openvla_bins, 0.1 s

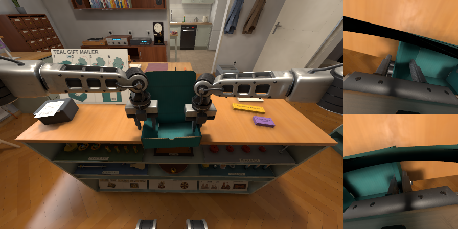R 106 62 502, 1 74 67, 100 -4 3, 9. L -105 51 483, 0 74 67, 100 -4 3, 50. Base. Head 0 42. Camera 415, 0 -74 -67

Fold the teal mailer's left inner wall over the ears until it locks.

128 128 128 128 128 128 16 128 130 130 128 128 128 116 128 128 128 128 128
